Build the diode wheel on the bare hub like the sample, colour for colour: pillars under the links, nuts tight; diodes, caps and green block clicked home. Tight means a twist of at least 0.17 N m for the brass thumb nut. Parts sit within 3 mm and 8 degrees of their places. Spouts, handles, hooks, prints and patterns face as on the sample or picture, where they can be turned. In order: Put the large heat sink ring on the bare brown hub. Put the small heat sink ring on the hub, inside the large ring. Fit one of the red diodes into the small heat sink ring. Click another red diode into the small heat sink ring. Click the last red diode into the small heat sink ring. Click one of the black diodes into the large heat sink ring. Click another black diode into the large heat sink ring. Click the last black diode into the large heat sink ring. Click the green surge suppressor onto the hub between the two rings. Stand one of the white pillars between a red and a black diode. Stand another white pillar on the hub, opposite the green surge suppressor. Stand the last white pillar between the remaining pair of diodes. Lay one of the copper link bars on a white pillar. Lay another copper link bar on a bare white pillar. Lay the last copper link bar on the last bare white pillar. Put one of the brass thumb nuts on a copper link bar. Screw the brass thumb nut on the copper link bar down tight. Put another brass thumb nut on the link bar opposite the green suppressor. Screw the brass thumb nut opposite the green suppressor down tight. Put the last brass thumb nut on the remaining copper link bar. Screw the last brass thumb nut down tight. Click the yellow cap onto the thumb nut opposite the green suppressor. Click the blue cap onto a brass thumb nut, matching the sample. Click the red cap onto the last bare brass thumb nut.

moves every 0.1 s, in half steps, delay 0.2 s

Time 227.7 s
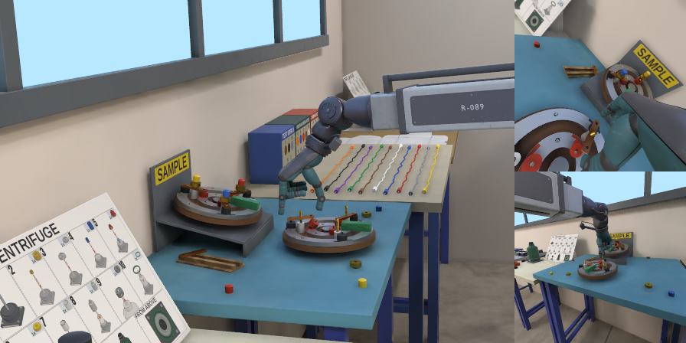C513 R520611651509600499401509505045t515504622i515591622m506536587r491531578l482532570e563556639

R498512501
R498508501
hold
hold
hold
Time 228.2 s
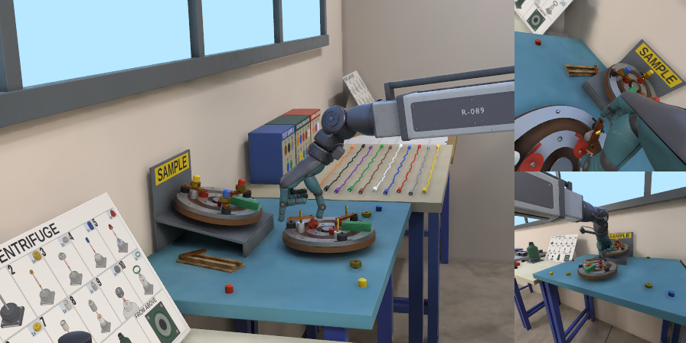C513 R520615650506600499400506504045t515504622i515591622m506536587r491531578l482532570e564560639

Rt500504500i500497501
Rt500506500i500495501
Rt500505500
Rt500502500i500495501
Ri500496501
Rt500501500i500494500
Rt500502500i499500500
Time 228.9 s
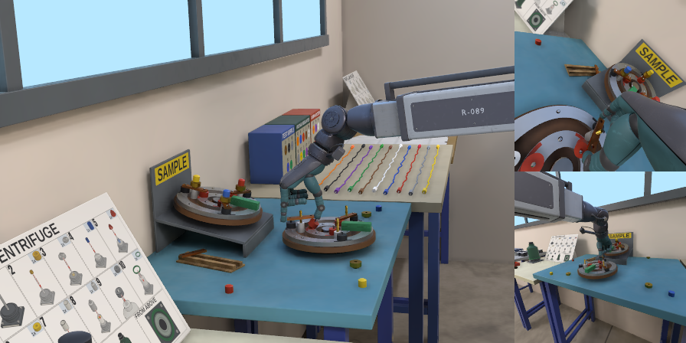C513 R520615650506600499400506504037t515509622i516586623m506536587r491531578l482532570e564560639

Rt500501500i500499500
Rt500506499i500494500m500499498r500500498l501500499
Rt501509499i501488500m501498496r500499496l501499496
R500500500501500502500t501511499i501488500m501498496l502499496
R501498502501500504500t501514499i501486500m501498496r500499496l502499496
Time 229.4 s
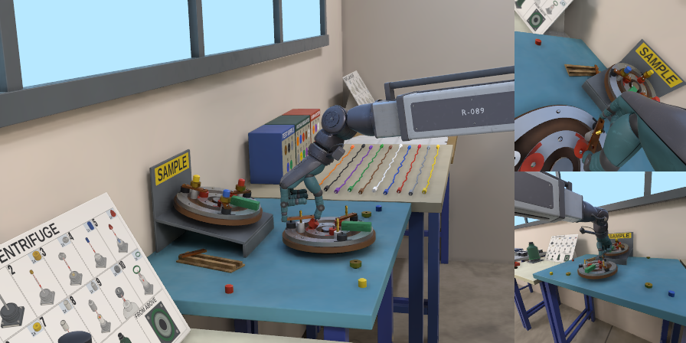C513 R520615650506600499400506504035t515509622i515583623m506536586r491531578l482532570e564560639

R501494502500500506500t500515499m500498496r500499496l501500496
R501492502501500508500m500499496r500499496l501499496
R500490500501500508500m500499496r500499496l501499496
R500488500t501514498m500499496r500499496l501500496
R498486501m500499496r500499496
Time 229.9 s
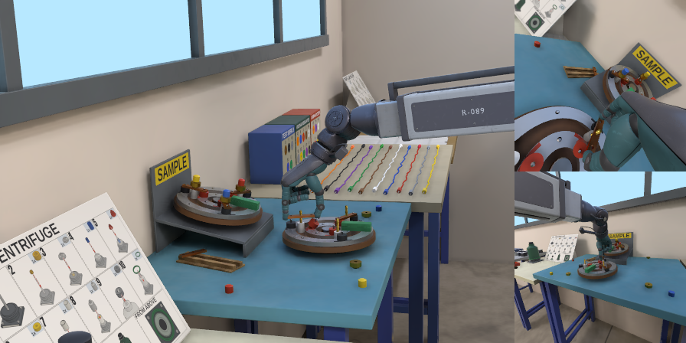C513 R520614651502600500400502504032t515510622i516582623m507533580r492530572l484531563e567560639

R498486501m500499496r500499496
R498486501i500485499m500500496r500500496l500500499
R498488501
R499492503m500500497r500500496l500501499
hold
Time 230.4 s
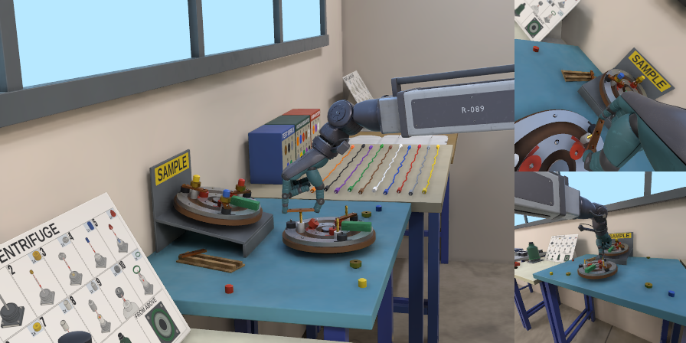C513 R520610650500600500400500504031t515510622i515582623m507532573r492528568l484530558e568557639

hold
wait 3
R500496500500498500500
R499492498500496500500
R503492495500490500500
R506492494500482500500
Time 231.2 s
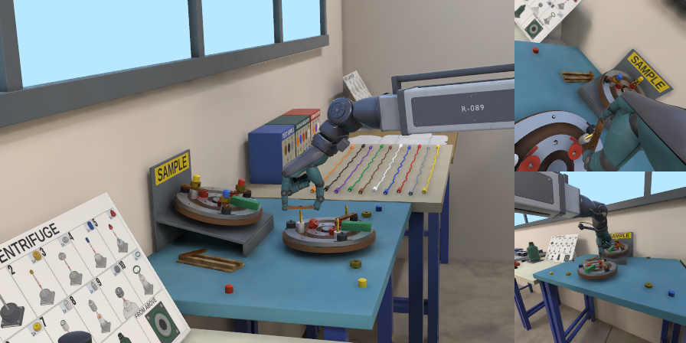C513 R520608650500600500400500503031t515510622i514582623m507532570r492528565l483531556e568556639

R510492491500472500500t499513498i502485500m500501499r500501498
R512494486500462500500
R515496482502452499500
R519498479502442499500
R522498476500434500500
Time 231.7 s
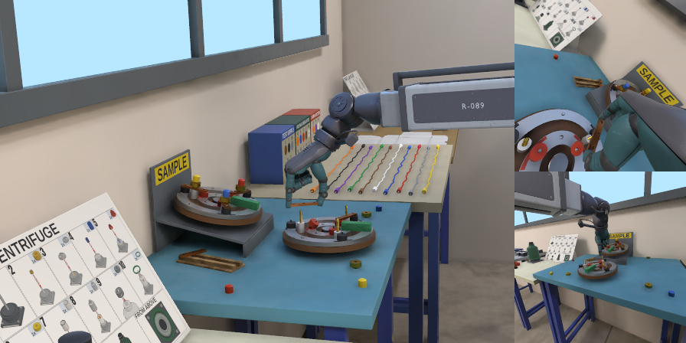C513 R522606648500600500402500482032t514511622i515582623m507532570r492529565l483531556e569554641

R524500476500430500500
R523500474500428500500
R523500474500428500500
R525500473500428500500
R525500473500428500500t502513498
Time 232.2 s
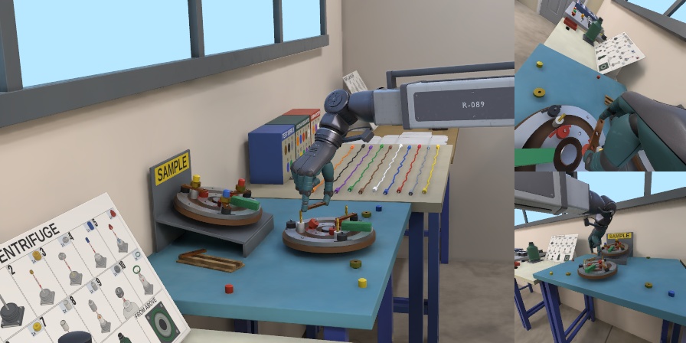C513 R528606641498600502430500428032t514511622i515582623m507533570r492529564l483531556e565554647

R525502473500428500500
R524504476500428500500
R520506479499438498500
R515506482499450498500
R512506486500460500500
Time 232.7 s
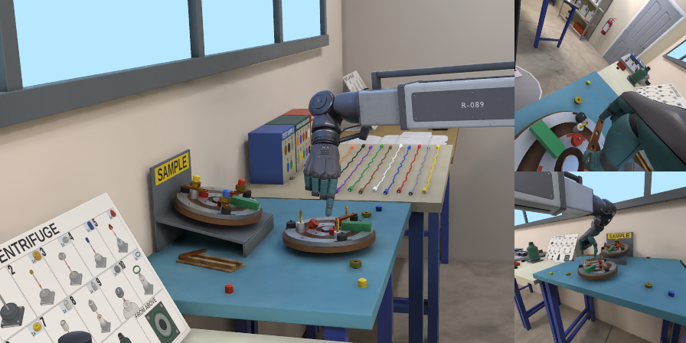C513 R536606634495600501491500400032t515511622i515583623m507533570r492529564l483531556e557554647

R510508491500472500500
R504510494499482498500
R501510497499490498500
R500506500
R500504500500498500500
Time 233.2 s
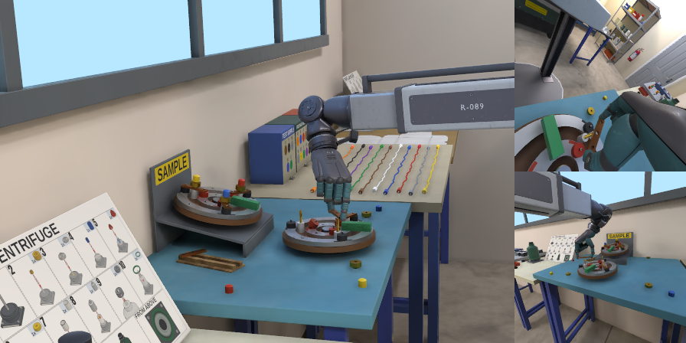C513 R539608630495600499525500403032t515511622i515583623m507533570r492529564l483531556e552556643

hold
hold
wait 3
R498504501499502498500
R498506501499502496500
R498508501
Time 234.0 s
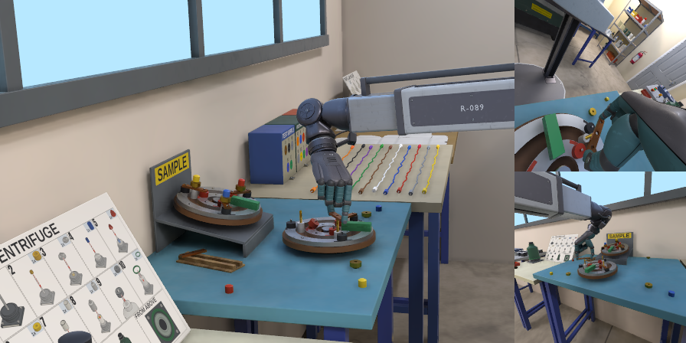C513 R539609630495600499527500404032t515511622i515583623m507533570r492529564l483531556e551557642

R499508503499500498500
R498512501
R498514501
R500516500
R500520500
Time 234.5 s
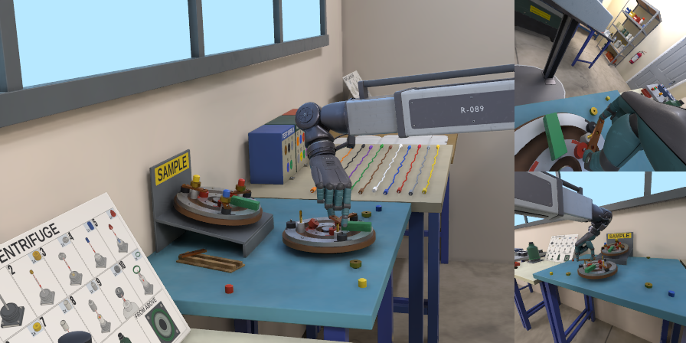C513 R539611630497600498527499404032t515511622i515582623m507533570r492529564l483531556e550559643

R498516501
R498510501
R500506500
R500504500t499513498
hold
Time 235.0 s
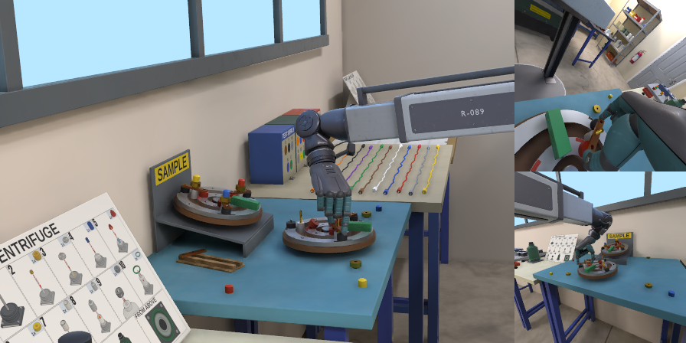C513 R539615630497600498527499404032t516511622i515582623m507533570r492529564l483531556e550563643

R498502501
hold
hold
hold
Rt500507499i501493500r500500499
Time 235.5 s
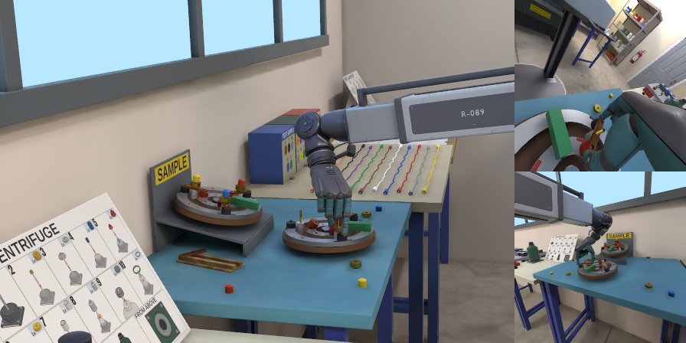C513 R539616630497600498526499404032t515511622i515582623m507533570r492529564l483531556e550563643

Rt500499500i500499500r500501500l501500500
Ri500501500r499500500l500500499
Rt500499500r500500499l499500500
Rt500499500i500501500r500500499l500500501
Rt500499500l500500501
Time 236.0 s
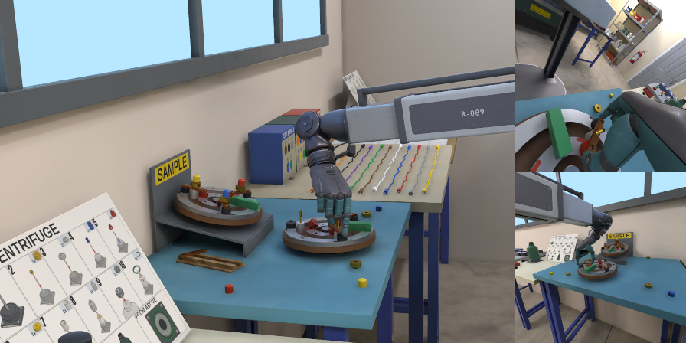C513 R539616630497600498526499404034t515509622i515584623m507533570r492529565l483531555e550563643

Rt500495500i500504500m500500501r500500501
Rt500493499i500506499m500501508r500501504l500499505
Rm500502509r499501506l500499508
Rt500499500m500502509l500500506
R499496503m499503508r500500503l500501508
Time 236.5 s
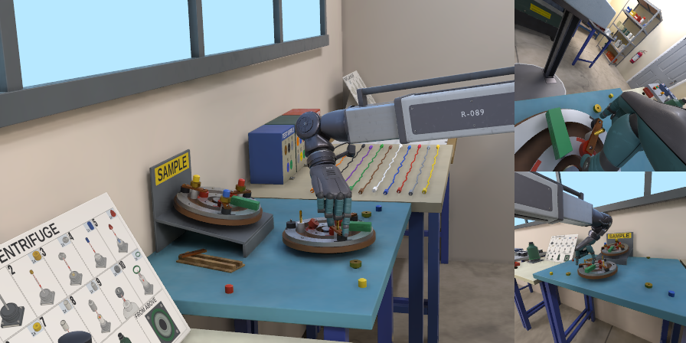C513 R539616630497600498527499404043t515503622i515589622m507533574r492530567l483531559e550563643

R499490503t500502500m499502507r500501503
R499482503499504504500m500501505r500501503l500501506
R497474505499510509500r500501503l500501505
R495474512497518516500m500500502r500500502l500501502
R493480517497528524500r500500502l500501502
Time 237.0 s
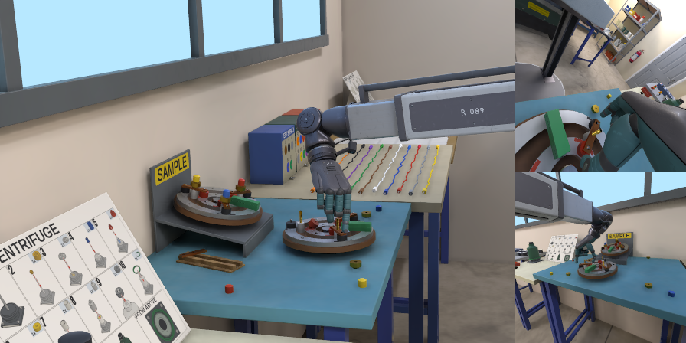C513 R539613630495600498524499403044t515504622i515591622m506536585r492531575l482531568e551561643

R494484519497534530500
R492490520498534534500
R492496520502532531500
R495500516502528527500
R495500510502520520500
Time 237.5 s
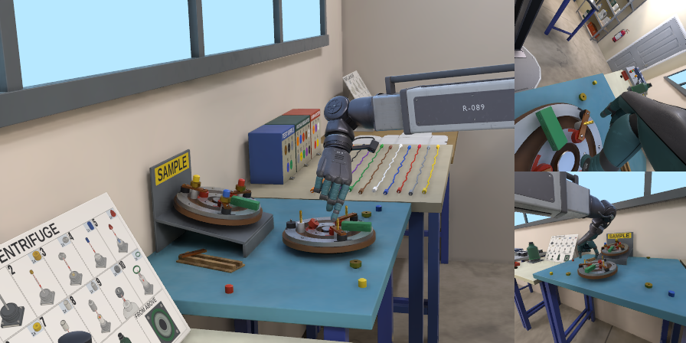C513 R536609634472596499500499400044t516504622i515591622m506536587r492531578l482532570e566557646

R496500506502512512500
R497502503502506506500
hold
hold
hold
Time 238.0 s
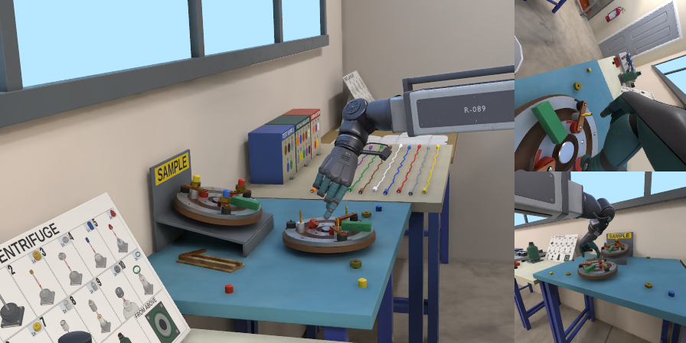C513 R535608637458590507483500401044t516504622i515591622m506536587r492531578l482532570e575559645

Ri500501500m500501501
Rt499497501i502504499m499506511
Rt499492501i505509498m498525528
Rt500488500i506511497m499545532
Rt500490500i506508498m501553523
Rm502544509
Rm502526501
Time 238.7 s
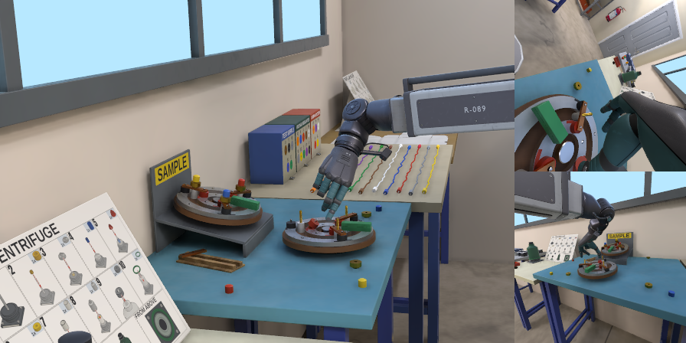C513 R535608637458590507483500401076t515494622i521601620m504570619r492531578l482532570e576559645

hold
hold
R496500508501504502500t500503500i500497501m500496500
R492500513500506506500t500507500i500494502m500492500
R485502524501510510500t500510500i500491503m500490500
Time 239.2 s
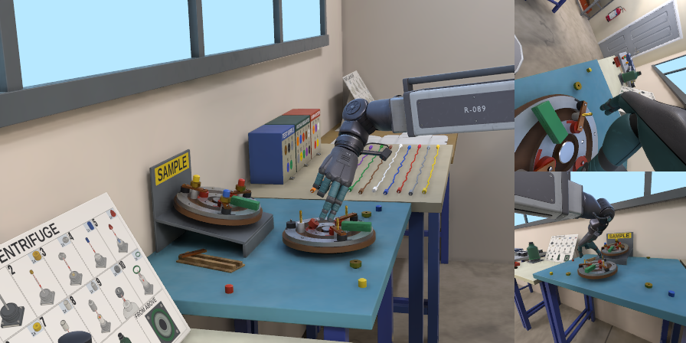C513 R535608637458590507483500401093t515490622i524603619m507605623r492531578l482532570e576559645

R479502534504512511500t500510500i500490503m500489500
R478502537504514511500t500509500i500490502m500489500
R479504532504514511500t500510500i500490501m500489500
R485506524503510510500t500509500i500489501m500489500
R490508516502506506500t500508500i500489500m500489500
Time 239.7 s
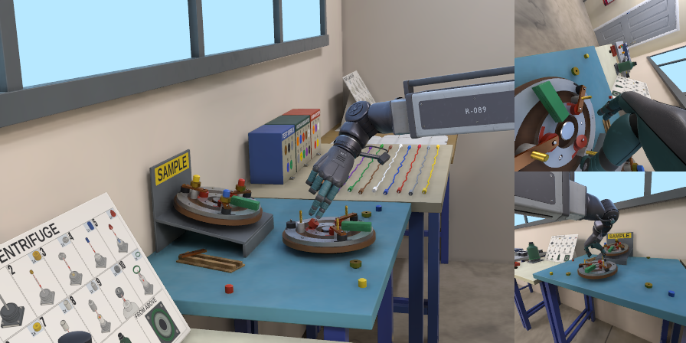C513 R530609645450586514472500404069t515504623i524589623m507588623r492531578l482532570e577560648

R494506508t500506500i500491500m500489500
R497504503t500506500i500494500m500494500
Rt500507500i500494500m500495500
Rt500508500
Rt500499499i500496499
